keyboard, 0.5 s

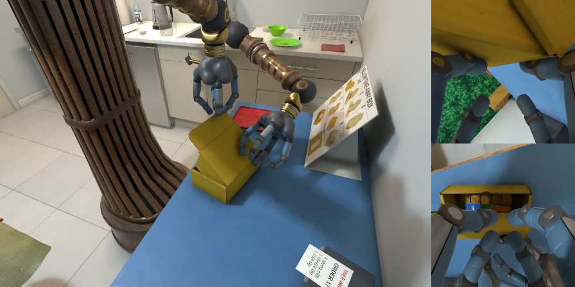R -9 395 687, 0 100 -1, 99 0 13, 25, tips 0 -23 179, 22 0 179, 0 22 178, -21 0 178. L 112 523 578, -62 57 -54, 28 80 53, 65, tips 0 42 179, 40 -1 178, 0 -42 179, -42 0 179. Base. Camera 1408, -2 62 78, 100 3 0

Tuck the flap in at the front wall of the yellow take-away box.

R> s1 L> s1 x1 index 1 0 0
